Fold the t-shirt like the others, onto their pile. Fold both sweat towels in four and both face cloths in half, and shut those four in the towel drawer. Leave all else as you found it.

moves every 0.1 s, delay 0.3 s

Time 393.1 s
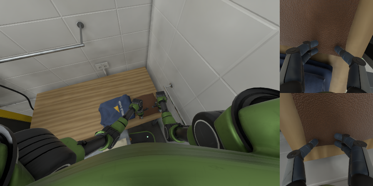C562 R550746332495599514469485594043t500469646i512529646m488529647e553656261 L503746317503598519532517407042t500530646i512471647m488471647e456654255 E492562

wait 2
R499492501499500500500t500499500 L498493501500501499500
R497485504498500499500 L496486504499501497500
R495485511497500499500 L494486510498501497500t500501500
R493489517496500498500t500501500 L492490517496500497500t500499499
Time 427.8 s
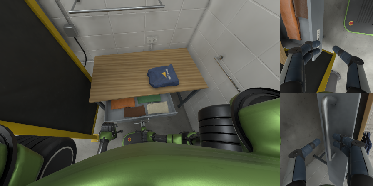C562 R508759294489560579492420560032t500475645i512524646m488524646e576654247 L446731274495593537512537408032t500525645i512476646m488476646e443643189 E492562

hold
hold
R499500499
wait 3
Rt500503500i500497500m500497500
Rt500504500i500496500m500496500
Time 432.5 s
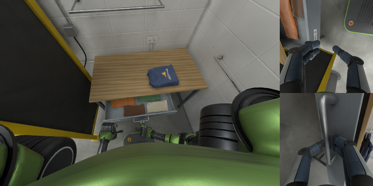C562 R507760300489560579492420560000t500497643i512504643m488504643e572654245 L446731274495593536512537408032t500525645i512476646m488476646e443643189 E492562

hold
R500498500
R500498503t500515492i500493497m500493497
R499498506
R499498509
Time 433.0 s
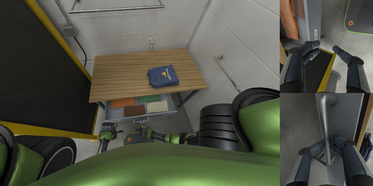C562 R507760300489560579492420560000t500497644i512504644m488504643e572654245 L446731274495593536512537408032t500525645i512476646m488476646e443643189 E492562

R498498512
R498498515
R497498515
hold
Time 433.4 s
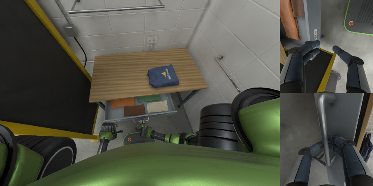C562 R507760301489560579492420560000t500497644i512504643m488504643e571654245 L446731274495593537512537408032t500525645i512476646m488476646e443643189 E492562

hold
hold
hold
R500500500
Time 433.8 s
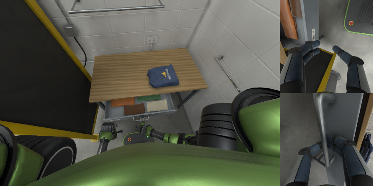C562 R506760306489560579492420559000t500497644i512504643m488504643e569655245 L446731274495593536512537408032t500525645i512476646m488476646e443643189 E492562

hold
Ri500494497m500494497
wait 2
R500499501t500513493i500495498m500495498
R500499503t500507496i500500499m500501500
R499499506t500501500i500505502m500505502
R499499509t500499500i500506502m500506502
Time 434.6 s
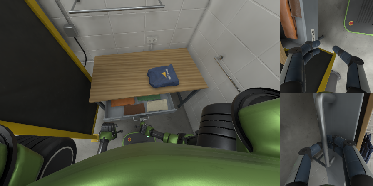C562 R506760306489560579492420559000t500498643i512504644m488504643e569655245 L446731274495593537512537408032t500525645i512476646m488476646e443643189 E492562

R498499511
R498499513
R499500515t500508497i500496499m500496499
R498500518t500515492i500491496m500491496
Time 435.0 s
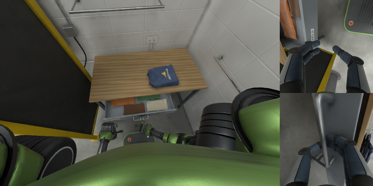C562 R506760308489560579492420559000t500495644i512508645m488508645e568655245 L446731274495593537512537408032t500525645i512476646m488476646e443643189 E492562

R498500519t500517491i500489495m500489495
R497499520
R497498520m500492497
R497498520i500492497
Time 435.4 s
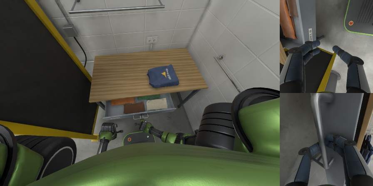C562 R506760312489560579492420559000t500498643i512506644m488506644e565655245 L446731274495593537512537408032t500525645i512476646m488476646e443643189 E492562

R497498519
R497498519
R497498519
R497498519
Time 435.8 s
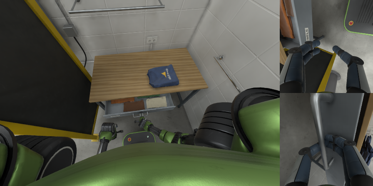C562 R505760319489560579492420559000t500498643i512504644m488504644e561656246 L446731274495593536512537408032t500525645i512476646m488476646e443643189 E492562

R497498520
R497498520
R497498520
R497498519500500500500
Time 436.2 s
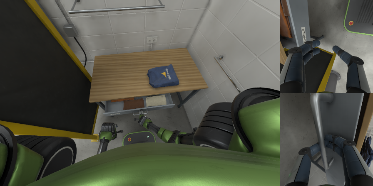C562 R504760325489560579492420559000t500498643i512504644m488504644e558656249 L446731274495593536512537408032t500525645i512476646m488476646e443643189 E492562

R497498519
R497498519
R497498520
R497498519
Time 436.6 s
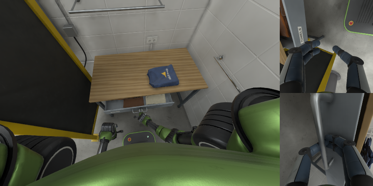C562 R503760331489560580492420559000t500498643i512504644m488504644e554656251 L446731274495593536512537408032t500525645i512476646m488476646e443643189 E492562

R497498520
R497498519
R497498519
R497498519
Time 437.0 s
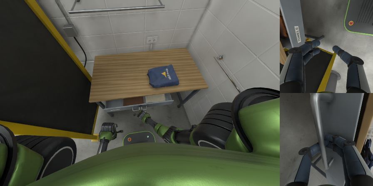C562 R502760337489559580492420559000t500498643i512504644m488504644e551656255 L446731274495593536512537408032t500525645i512476646m488476646e443643189 E492562

R497498519
R497498520
R497498520
R497498520
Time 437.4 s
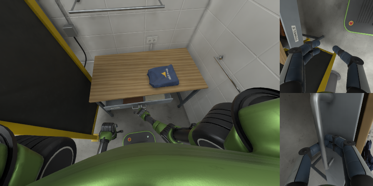C562 R502760342489559580492420559000t500498643i512504644m488504644e549656258 L446731274495593536512537408032t500525645i512476646m488476646e443643189 E492562

R497498518
R497498516
R497498514
R498498512
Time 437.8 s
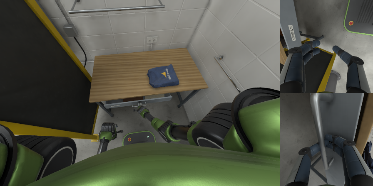C562 R501760348489559580492420559000t500498643i512504644m488504644e545655263 L446731274495593536512537408032t500525645i512476646m488476646e443643189 E492562

R498498509
R498498507
hold
hold
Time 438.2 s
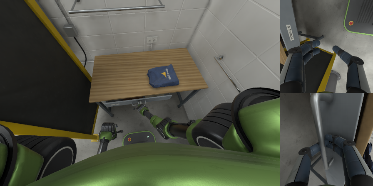C562 R500760353489560580492420559000t500498643i512504644m488504644e542654268 L446731274495593536512537408032t500525645i512476646m488476646e443643189 E492562

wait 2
R499498501500500500500
R499498503501500500500
R499498504502500501500
R499498505503500501500
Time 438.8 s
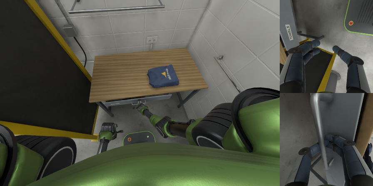C562 R500760354489560580492420559000t500498643i512504644m488504644e542654269 L446731274495593536512537408032t500525645i512476646m488476646e443643189 E492562

R498498506503500501500
R498498506503500500500
R498498506503500500500
R498498506503500500500
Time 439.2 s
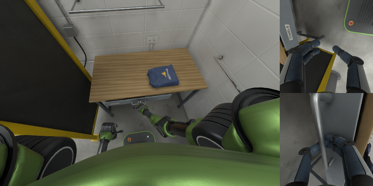C562 R500760355489558581493418557000t500498643i512504644m488504644e541653269 L446731274495593536512537408032t500525645i512476646m488476646e443643189 E492562

R499498506503500501500
R499498506503500501500
R499498506504500501500
R499498506
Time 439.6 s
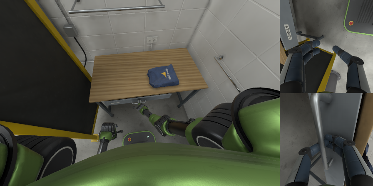C562 R500760357489554583493416554000t500499643i512504644m488504644e540653272 L446731274495593536512537408032t500525645i512476646m488476646e443643189 E492562

R498498506503500500500
R499498506
R499499506
R499499506
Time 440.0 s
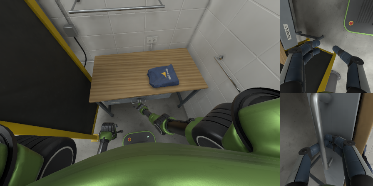C562 R499760359488551585493414551000t500499643i512504644m488504644e539652273 L446731274495593536512537408032t500525645i512476646m488476646e443643189 E492562

R499499507
R499499507
R499499507
R499499506
